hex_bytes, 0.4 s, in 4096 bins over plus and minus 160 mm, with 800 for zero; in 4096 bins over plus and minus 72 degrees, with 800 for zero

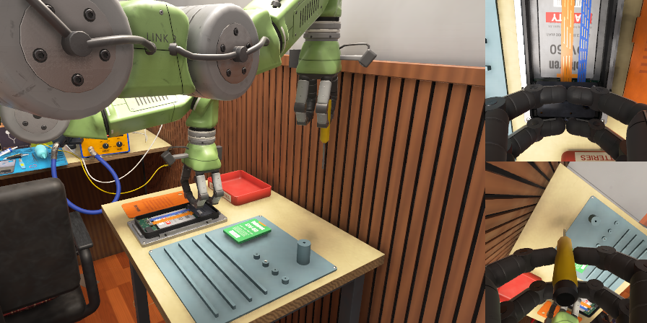R 131 157 629, 0 100 0, -38 0 -93, 11, tips 18 -14 130, 18 13 130, -18 6 129, -18 -6 129. L -98 366 735, -5 100 -4, -54 0 84, 0, tips 18 7 130, 18 -7 130, -18 -8 130, -18 8 131. Base. Camera 1218, 0 34 94, 100 0 0

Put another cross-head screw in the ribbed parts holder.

8008017FF800800800FFF8008008008008008008008008008008008008144227EE800800800FFF800800800800800800800800800800800800800800800
